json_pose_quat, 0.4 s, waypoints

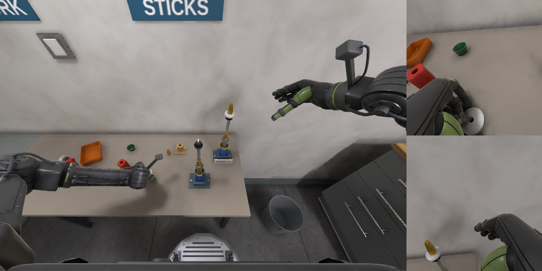R 460 -222 404, 23 63 -74, 94 -34 0, 96, tips 15 -12 123, 21 106 124, 4 106 125, -13 107 122, -28 104 102. L 439 271 -3, 16 -14 -98, -65 -76 0, 29, tips 17 -17 107, 16 -78 108, 6 -43 74, -9 -40 66, -21 -39 60. Base. Head 0 49. Camera 99 -1 675, 66 0 -75, 0 -100 0
{"right": {"position": [0.460, -0.222, 0.404], "rotation": [0.206, -0.764, -0.535, -0.296], "gripper": 0.096, "thumb": [0.015, -0.012, 0.123], "index": [0.021, 0.106, 0.124], "middle": [0.004, 0.106, 0.125], "ring": [-0.013, 0.107, 0.122], "little": [-0.028, 0.104, 0.102]}, "left": {"position": [0.439, 0.271, -0.003], "rotation": [0.037, 0.933, -0.344, 0.102], "gripper": 0.029, "thumb": [0.017, -0.017, 0.107], "index": [0.016, -0.078, 0.108], "middle": [0.006, -0.043, 0.074], "ring": [-0.009, -0.040, 0.066], "little": [-0.021, -0.039, 0.060]}, "base": [0.000, 0.000, 0.000], "head": [0.000, 0.851]}

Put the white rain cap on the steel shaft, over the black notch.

{"right": {"position": [0.461, -0.222, 0.404], "rotation": [0.207, -0.764, -0.535, -0.295]}, "left": {"position": [0.439, 0.272, -0.006], "rotation": [0.036, 0.933, -0.343, 0.101], "gripper": 0.022, "thumb": [0.016, -0.022, 0.107], "index": [0.016, -0.073, 0.108], "ring": [-0.010, -0.040, 0.065]}, "head": [0.002, 0.850]}
